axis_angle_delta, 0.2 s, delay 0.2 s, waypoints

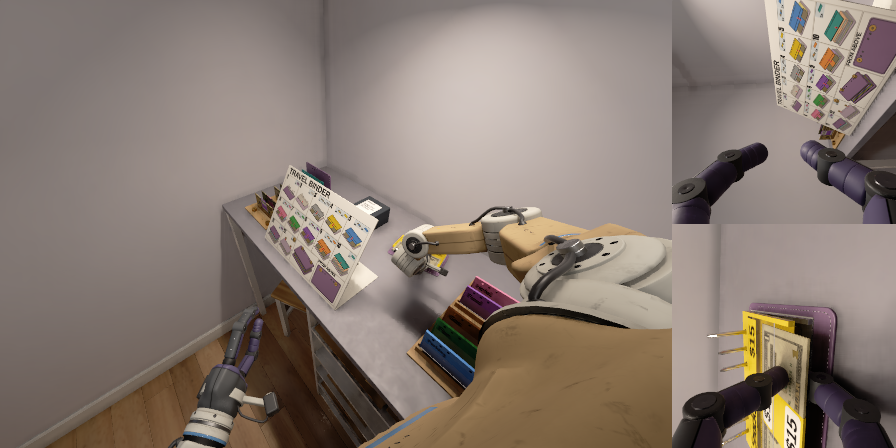R 328 -674 29, 11 -76 -63, -12 62 -77, 0, tips 0 -4 144, 0 8 147. L 371 -106 230, 66 -75 0, 1 0 -100, 24, tips 0 21 146, 0 -20 146. Base. Head -40 39. Camera 80 -58 669, 59 -50 -63, -65 -76 0

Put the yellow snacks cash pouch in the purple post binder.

right position: 0.0 -0.3 0.2; rotation: 1.00 -0.01 0.02 0.4; thumb: 0.0 0.3 -0.1; index: 0.0 -0.6 -0.3
left position: 0.0 0.0 0.0; index: 0.0 0.0 0.0
base: -0.1 0.0 0.0
head: 0.1 0.0
